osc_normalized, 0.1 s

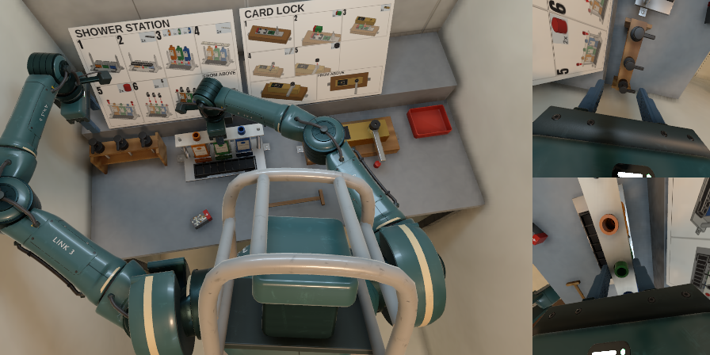R 522 105 135, 0 0 -100, 100 1 0, 39. L 551 415 255, 1 -1 -100, -100 -1 -1, 58. Base. Camera 19 39 1089, 34 -5 -94, -14 -99 0

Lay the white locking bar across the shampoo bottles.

[0.000, 0.000, 0.000, 0.000, 0.000, 0.000, 0.50, 0.000, 0.000, 0.000, 0.000, 0.000, 0.000, -0.05, 0.000, 0.000, 0.000]
